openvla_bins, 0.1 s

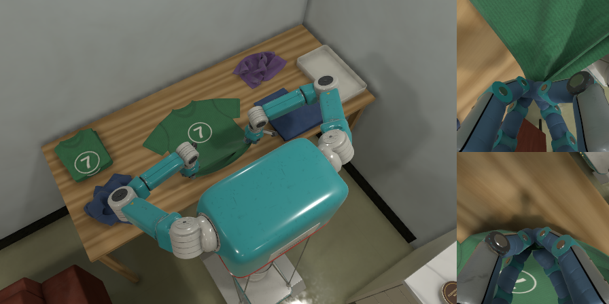R 107 -54 1652, -5 40 92, -85 46 -24, 2, tips 0 -6 123, 5 0 125, 0 10 116, -10 0 123. L -166 93 1576, -5 41 91, 85 -46 25, 0, tips 0 5 115, 2 0 121, 0 -6 125, -10 0 125. Base. Camera 2351, 0 -47 -88

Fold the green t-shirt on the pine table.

128 128 126 128 128 128 0 128 128 128 128 128 128 128 128 128 128 128 128 128 127 126 128 128 128 0 128 128 128 128 128 128 128 128 128 128 128 128 128 128 128
